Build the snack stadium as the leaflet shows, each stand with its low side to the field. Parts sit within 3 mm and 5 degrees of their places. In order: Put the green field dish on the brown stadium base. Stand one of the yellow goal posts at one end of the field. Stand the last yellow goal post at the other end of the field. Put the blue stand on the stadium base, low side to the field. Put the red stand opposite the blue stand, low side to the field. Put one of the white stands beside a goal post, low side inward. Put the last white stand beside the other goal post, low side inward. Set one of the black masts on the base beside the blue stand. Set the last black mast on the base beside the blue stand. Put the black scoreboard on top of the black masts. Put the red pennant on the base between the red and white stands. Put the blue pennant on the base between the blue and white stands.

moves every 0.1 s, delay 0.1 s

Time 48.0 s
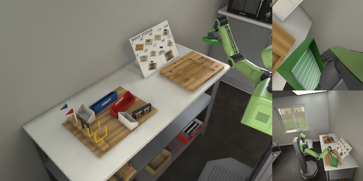C541 R655724656543589511454512588096t515488623i521604625m504602626r487600622e673727588

R499499498 B500500488
R498500499 B499500499
B495500512
B489500525
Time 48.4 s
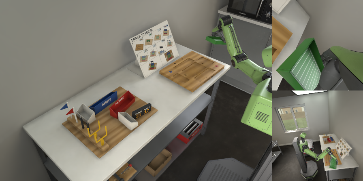C541 R660724656543590510456512589096t515488623i521604625m504602626r487600622e678728588

R500498498 B483499538
R500498498500500500500 B479499550
R499498498 B474498559
R498499499 B471498566
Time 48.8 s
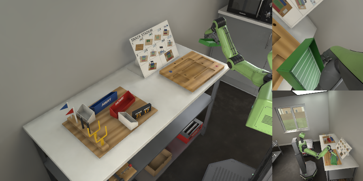C541 R642724648542590515445512583096t514488623i521604625m504602626r487600622e670728583

B468498571
Rt501517503m500496501 B467498575
B466497578
R500499499 B466497578
